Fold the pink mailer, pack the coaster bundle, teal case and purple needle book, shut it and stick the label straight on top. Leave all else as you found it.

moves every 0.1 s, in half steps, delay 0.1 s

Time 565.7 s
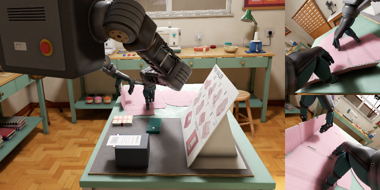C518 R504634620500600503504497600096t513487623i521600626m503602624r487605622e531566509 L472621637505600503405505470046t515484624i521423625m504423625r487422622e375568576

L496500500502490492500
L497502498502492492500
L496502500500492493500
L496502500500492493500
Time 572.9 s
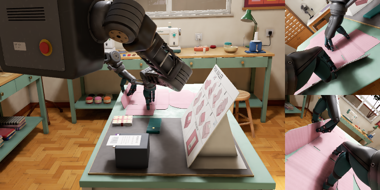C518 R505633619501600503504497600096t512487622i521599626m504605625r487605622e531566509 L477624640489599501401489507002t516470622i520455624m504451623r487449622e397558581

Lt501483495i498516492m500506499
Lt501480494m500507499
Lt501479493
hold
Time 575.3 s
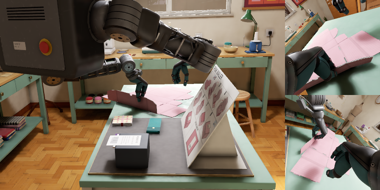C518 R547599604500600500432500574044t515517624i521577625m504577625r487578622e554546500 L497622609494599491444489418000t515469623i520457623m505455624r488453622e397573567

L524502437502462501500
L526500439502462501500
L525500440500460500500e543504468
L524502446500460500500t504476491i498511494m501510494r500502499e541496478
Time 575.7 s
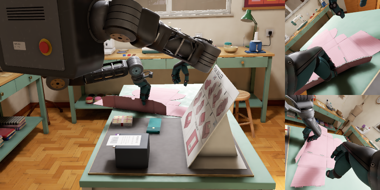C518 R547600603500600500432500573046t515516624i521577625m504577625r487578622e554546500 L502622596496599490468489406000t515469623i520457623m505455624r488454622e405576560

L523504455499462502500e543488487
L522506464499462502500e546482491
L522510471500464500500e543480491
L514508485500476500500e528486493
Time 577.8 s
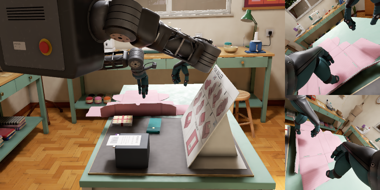C518 R547600603500600500432500574046t515516624i521577625m504577625r487578622e554546500 L499609593504600497487498401047t515484624i521423625m504423625r488423622e405563574

R494502499500498500500 L429504555518532490500e383500527
R456510499500492500500 L427504554518534490500e382488524
R417516498500486500500 L428504557519534488500e381478518
R392522497500484500500 L425504557519532488500e382474512
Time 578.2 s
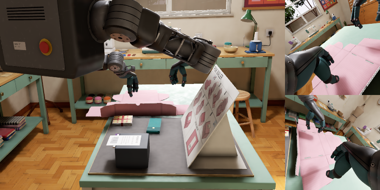C518 R541601603500600500430500571046t515516624i521577625m504577625r487578622e554547500 L484610604512599509464512408046t515484624i521423625m504423625r488423622e381563579

R390522496500482500500 L424506554518532490500e389470505
R392520497500482500500 L427506554518532490500e393466498
R393520498500482500500 L428504557518532490500
R393522498500484500500 L428504557517532487500
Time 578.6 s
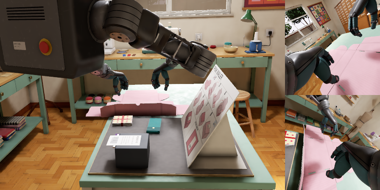C518 R519605602500600500421500562046t515516624i521577625m504577625r487578622e551551501 L469611616522596518445527421046t515484624i521423625m504423625r488423622e357557580

R403532497500484500500e475516522 L426504555517534487500
R431556498499490502500 L426504555518534490500
R465580500499494502500 L430506556518532490500
R489600498 L439518549516528489500
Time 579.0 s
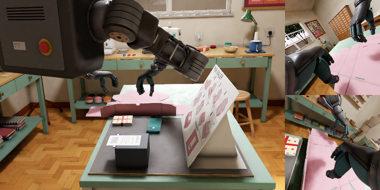C518 R501614601500600499416500554046t515516624i521577625m504577625r487578622e545555505 L454611628534591524431541440046t515484624i521423625m504423625r488423622e340549577

R498602499 L449538537512524491500
R501586498 L470568522508514495500
R502558501 L488586509504506498500
R504528500 L498564499
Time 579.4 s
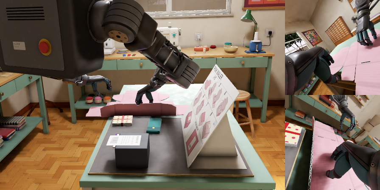C518 R500633601499600499415500553047t516516624i521577625m504577625r487578622e538562506 L445621634541587526426549454046t515484624i521423625m504423625r488423622e335552571

L500526500
Rt496501500 L497502501
R502522492t495502500
R502522492 L501502498
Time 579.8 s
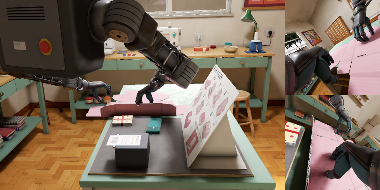C518 R500633602499600500415500553047t518515624i521577625m504577625r487578622e537562507 L445627634542587526426549455046t515484624i521423625m504423625r488423622e338559568

Rt494503500 L505520496496500502500
L512538496
Rt493503500 L519536495498500503500
Rt493504500 L526522495
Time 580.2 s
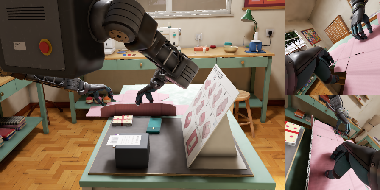C518 R500633602500600499416500554047t518515624i521577625m504577625r487578622e537562507 L447632634541588525425548454046t515484624i521423625m504423625r488423622e340561568

Rt492504500 L532506498499500502500
L533498497
Rt491504500 L531470500497500505500
Rm501500501 L526450500493500512500
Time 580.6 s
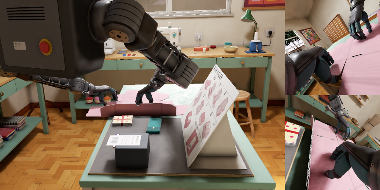C518 R500633602500600499416500554047t517515625i521577625m504577625r487578622e537562507 L453633634540589524425546453047t515485624i521423625m504423625r488423622e345563570

Rt491504500 L528444503490500517500t501498500
L534458502487500520500t501496500
Rt490506499 L541468502484500526500t501495500e566402569
Rm500501501 L551474501482500529500
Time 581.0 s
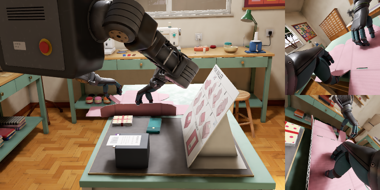C518 R500633602500600499416501554047t517515625i521577625m504577625r487578622e537562507 L459624634529594517420533451048t514486624i521423625m504423625r488423622e350545584

Rt489506498 L560480502481500531500t501496500
L567492501483500532500
Rm500502501 L566502503486500527500
Rt496503500i499502501 L564510502491500518500e608474500
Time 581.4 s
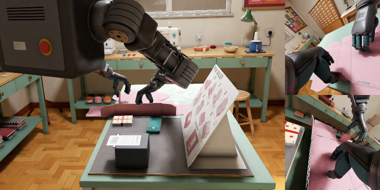C518 R500633602500600500416500554044t511518624i521577625m504576625r487578622e537562507 L471622634508600504415509448046t515483624i521423625m504423625r488423622e372525596

Rt497502500 L558520498t501498500e566524491
Rt498502500 L545532492498500499500e535548489
Rt499501500 L518518494503498495500
Ri500501500m499502500 L469478500502498497500t501499500
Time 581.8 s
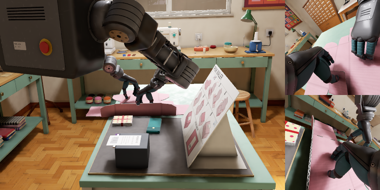C518 R500633602499600500416499553043t511519624i521577626m504577626r487578622e537563507 L482626634504600502415504448045t515482624i521423625m504423625r488423622e389526595

Rt500499500 L435438502501500498500t501500500
Rt501499501 L430414504503500495500
Rt502498501m500501500 L447422498504500490500t500502500
Rt502499501 L472454497t499502500
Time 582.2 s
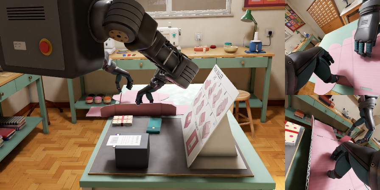C518 R500633602499600500415499553044t511518624i521577626m504578625r487578622e537562507 L471613635507600505415508448044t516482624i521423625m504423625r488423622e375521596

Rt503498501i499502500
Rt504498500
hold
Rt505497501m500499500
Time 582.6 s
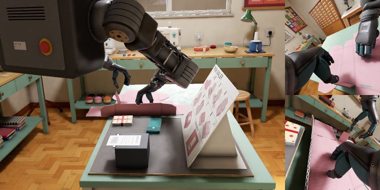C518 R500633602500600500415500553045t512518624i521577625m504579625r487578622e537562507 L469609635509599505415510448046t515484624i521423625m504423625r488423622e369518596

Rt505497501
Rt506497501 L498502496
Rt506496501
hold
Rt506496501
Rt507495501
R501520487m500499500 L496502495t500496500i500503500m500503500r500504500
R501488487 L473500490498496499500t500495500i500504500m500504500r500506500
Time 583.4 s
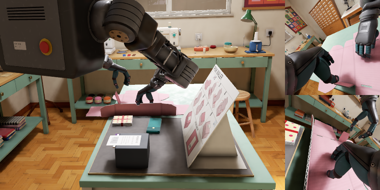C518 R500633603500600500415500553045t513518624i521577625m504578625r487578622e536562507 L469609635509599505415510448046t515484624i521423625m504423625r488423622e369518596

R501446487t507495501e531480488 L443498486494490499500t500495500i500504500m500504500e444496492
R500408496t501499500e541466490 L423496483490486496500t500496500i500504500m500504500e424494486
R505394503502502501500t496502500i501499500 L422490490489484495500t500498500i500501500m500501500e420492481
R520402503503506502500m500501500 L421492487489484495500t501489497i500506499m500503499r500501500e420494477
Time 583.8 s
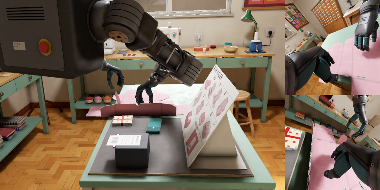C518 R501623601500600500415500553049t520513625i520579626m504577625r487578622e542559505 L459609632510599502419509443037t515479624i521427625m504427625r488428622e359518594

R535412500504510505500 L420494481490484496500t500498500i500501500m500501500
R555418503507514507500 L422494482490486496500t501490498i500506499m500503500
R567424506508518510500 L421494487490486496500t500502501i500499501m500499501
R574428506510520511500 L421494487490486496500t499504501m500500501
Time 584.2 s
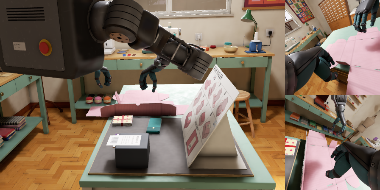C518 R507604602497600503419496559047t516516625i521578626m504578625r487578622e549553502 L443607628514599496426508433028t516473623i521431625m504430625r488429622e343517588

R575430504510520511500 L422494485489484495500
R575428504511520509500 L422494485489484495500
R576428507511520509500 L422494485490486496500
R576428507511520509500e523474474 L421496484489486498500e442490450
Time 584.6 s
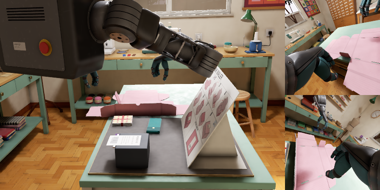C518 R522589604491599511429486569047t516516625i521578626m504578625r487578622e556549495 L427605625518598491434505425032t515476624i521430626m504429626r488429622e328517579

R574430506510520511500e522474476 L421496484488484497500e444494447
R574428506511520509500 L422492485489484495500e443502439
R574430506511520509500 L421494484490486496500
R574428506511520509500 L421494484490486496500
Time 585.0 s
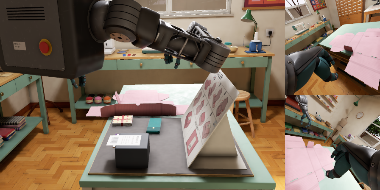C518 R538574606486597520441475577047t516516625i521578626m504578625r487578622e560544490 L411604621522597486443501418032t515476624i521430626m504429626r488429622e316516567

R572430505510520511500 L424494486490486496500
R550452503507514507500 L447496491492490498500
L477498495
hold
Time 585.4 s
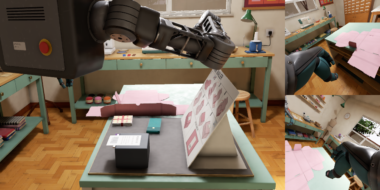C518 R551560607483594529454466582047t516516625i521578626m504578625r487578622e563541488 L396602618526595482451497413032t515476624i521430626m504429626r488429622e308517555

R499500502
hold
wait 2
R499502502 L502500501
hold
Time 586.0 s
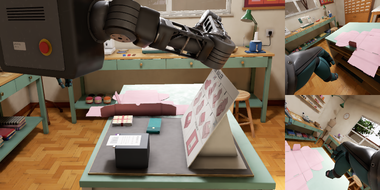C518 R552560607483594529454466582047t516516625i521578626m504578625r487578622e563541488 L396602618526595482451496413032t515476624i521430626m504429626r488429622e307517554

L501500503
hold
hold
B500499501
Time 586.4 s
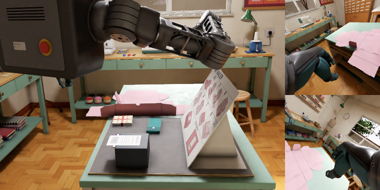C518 R552560607483594529454466582047t516516625i521578626m504578625r487578622e562541488 L396602618526595482451496413032t515476624i521430626m504429626r488429622e308517555

B502495503
L501500498 B505489506
B508482510
R503498499 B510475514
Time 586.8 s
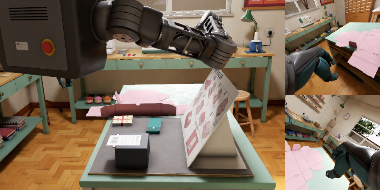C518 R553560609483594529453466581047t516516625i521578626m504578625r487578622e565541489 L397602617526595482452496412032t515476624i521430626m504429626r488429622e309517553

B513468517
B515461520
B517455523
B519450526
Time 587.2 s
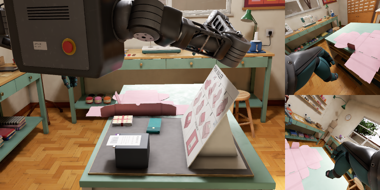C518 R561560614481594528449466579047t516516625i521578626m504578625r487578622e577541495 L405602615527595483457497410032t515476624i521430626m504429626r488429622e319517547

B519445529
B519440531
B519436533
B519432534
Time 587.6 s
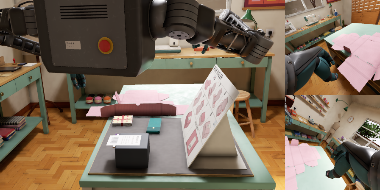C518 R574560622479594526442466574047t516516625i521578626m504578625r487578622e599541504 L419602609528595486464496407032t515476624i521430626m504429626r488429622e338517535

B517429535
B516427536
B515426536
B513426536
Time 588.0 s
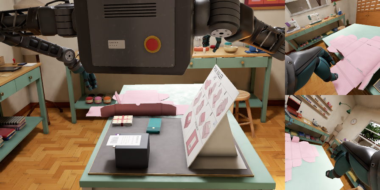C518 R589560630477594524435466568047t516516625i521578626m504578625r487578622e626541516 L436602601530595489474496403032t515476624i521430626m504429626r488429622e363517520

B510427536
B508428535
B506431534
B504434532
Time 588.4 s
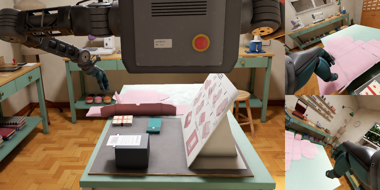C518 R604560637474594522428466561047t516516625i521578626m504578625r487578622e652541527 L454602593530595492484496401032t515476624i521430626m504429626r488429622e390517504

B502438531
B501443528
B500448526
B498454523
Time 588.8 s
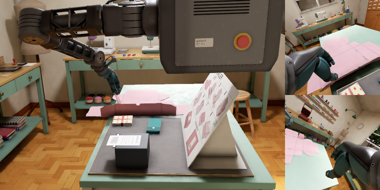C518 R615560641472594519423466554047t516516625i521578626m504578625r487578622e673541537 L470602584531595494493496400032t515476624i521430626m504429626r488429622e414517490

B498461520
B498468516
B498474512
B498481509
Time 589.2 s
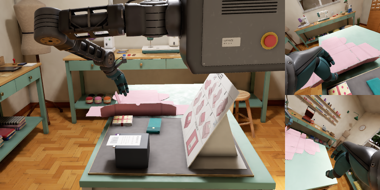C518 R621560643471594518420466550047t516516625i521578626m504578625r487578622e686541543 L479602578531595496498497400032t515476624i521430626m504429626r488429622e430517481

B499489506
hold
hold
hold
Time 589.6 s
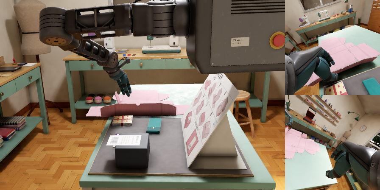C518 R623560643471594517420466549047t516516625i521578626m504578625r487578622e691541545 L482602577531595497500496400032t515476624i521430626m504429626r488429622e436517478

hold
hold
hold
L493538512502500501500
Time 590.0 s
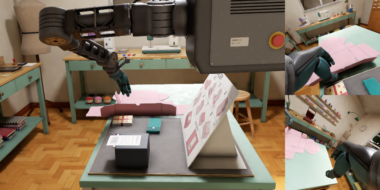C518 R622560643471594517420466549047t516516625i521578626m504578625r487578622e690541545 L482602577531595497500496400032t515476624i521430626m504429626r488429622e435517478

L488576523504502500500
L492592525
L497580520t500494500i500506500m500506500r500506500
L498552511
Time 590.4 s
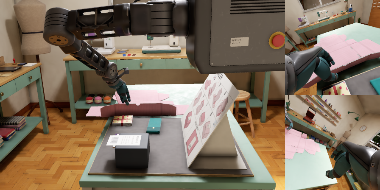C518 R622560643471594517420466549047t516516625i521578626m504578625r487578622e690541545 L480616581531595498499498400032t515476624i521430626m504430626r488429622e436518488

L500524504i500506500m500506500r500506500
L498508503t500495500i500506500m500506500r500506500
Lt500496500i500506500m500506500r500506500
L500502500t500496500i500506500m500506500r500506500
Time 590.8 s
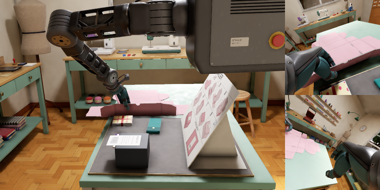C518 R622560643471594517420466549047t516516625i521578626m504578625r487578622e690541545 L480622582531595498499498400017t515470625i521438626m504438626r488437622e437520493

L500504500t500495500i500506500m500506500r500506500
Lt500495500i500506500m500506500r500506500
L500502500t500495500i500507500m500506500r500506499
L500502500t500495500m500506499r500505499
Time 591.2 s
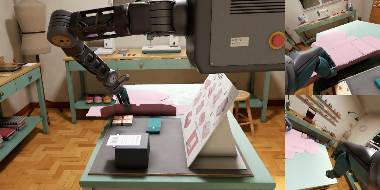C518 R622560643471594517420466549047t516516625i521578626m504578625r487578622e690541545 L480622582531595498499498400004t515464625i521445626m504445626r488445622e437520494

L500504500t500495498i500504498m500503498r500502499
Lt502484494i499508496m500504497r500502499
L500504500t503474488i499512493m501506496r501503499
Lt504472487i499514493m501508496r501504499
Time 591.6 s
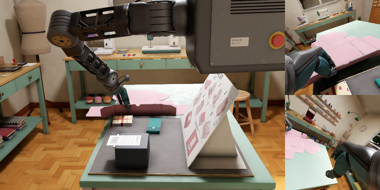C518 R623560643471594517420466549047t516516625i521578626m504578625r487578622e690541545 L480623582531595498499499400000t515463624i521449625m504447625r487446622e437520494

hold
Lt503474488r500504498
Lr500504498
R499504494 L504502500497500501500
R490524466502496504500 L527498510486500501500
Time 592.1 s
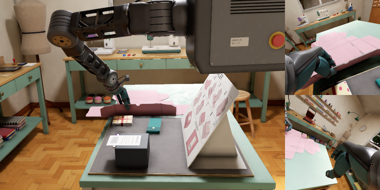C518 R622560643471594517420466549047t516516625i521578626m504578625r487578622e690541545 L480623583531595498499499400000t516461624i523449625m505447625r487447621e437520494

R481546435505492508500 L556492516474502500500
R479560416504490509500 L581490517477504500500
R480560415504490512500 L590492513486504501500
R477560415504490512500 L597496510493504500500
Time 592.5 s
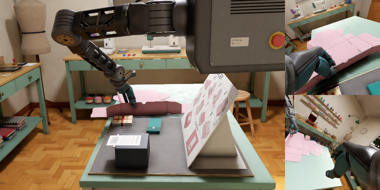C518 R619568632467592518419462545047t516516625i521578626m504578625r487578622e696546536 L490622585531594486497486401000t516461624i523448625m505448625r488449621e439520503

R477560415505490510500 L602498506497506501500i496516493m500506497
R476560417504490509500e527516441 L605500506500506500500
R476560417504490509500 L605500506500506500500
R478560418504490509500 L604500507498506499500
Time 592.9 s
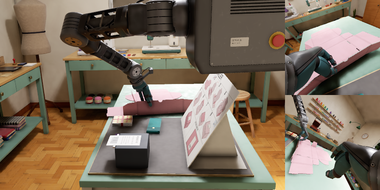C518 R615580615458589519419454538047t516516625i521578626m504578625r487578622e702551523 L510621587530594482494483402000t519462624i528449625m505449624r488450620e444523513

R478558418504490512500 L602500506e538518556
R476560417504490512500 L602500506501504498500t499473487i492515492m500504498r500502499e543518557
R476560417505490510500 L603500505501506498500e549520558
R477560415505490510500 L603500505500506500500
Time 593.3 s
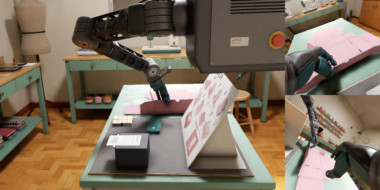C518 R610592597450585518421447530047t516516625i521578626m504578625r487578622e705555512 L531621588529594481491483402000t518462624i526449625m504449624r488450620e451527525

R480556422504490509500 L596498505500506500500i498516493
R485536451 L562498503
R494512482
hold
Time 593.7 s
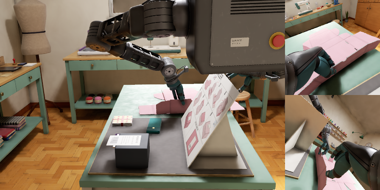C518 R606603582444581518423441524047t516516625i521578626m504578625r487578622e705561501 L550621589529594480487483402000t515461624i521448626m504449624r488451620e461531535

L499500502
hold
hold
hold
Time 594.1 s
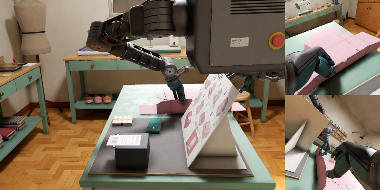C518 R606602582444581517423442524047t516516625i521578626m504578625r487578622e705561501 L550621589529594480488483402000t515461624i521448626m504449624r488451620e461532535

R502500501
hold
hold
hold
L524500503500508500500
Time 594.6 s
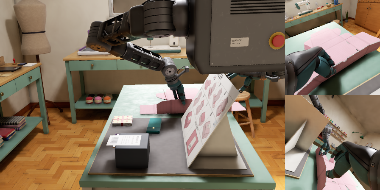C518 R606602582444581517423442524047t516516625i521578626m504578625r487578622e705561501 L550621589529594480488483402000t515461624i521448626m504449624r488451620e461532535

L544502506500514500500
L544508506500514500500t503474488i498517492m500503499r501501500
L527516502499510502500e525502520
L511514497e516500512
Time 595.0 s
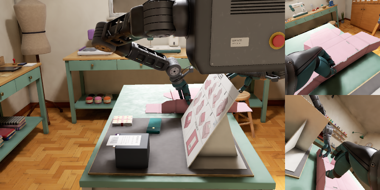C518 R606602582444581517422442524047t516516625i521578626m504578625r487578622e705561501 L556622590527594478480483404000t516461624i523448626m504449625r488451620e465533539

L504508498
R501502498 Li495517492
hold
hold
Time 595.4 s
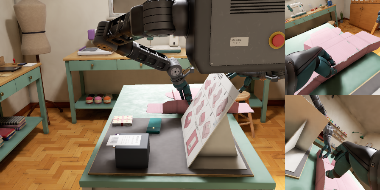C518 R606603582444581517423442524047t516516625i521578626m504578625r487578622e705561501 L557623591526594477479483404000t517461624i523448625m504449625r488451620e467532540

L500510496
L500512496
hold
hold
